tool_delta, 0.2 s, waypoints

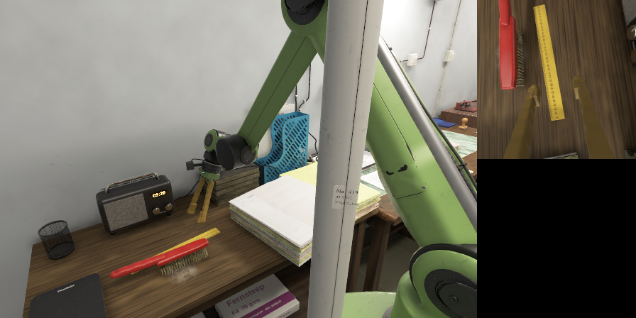R -169 542 798, -35 90 -26, -60 0 80, 56. Camera 632, -2 40 92, 100 5 0

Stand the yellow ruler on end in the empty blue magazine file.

R485500531
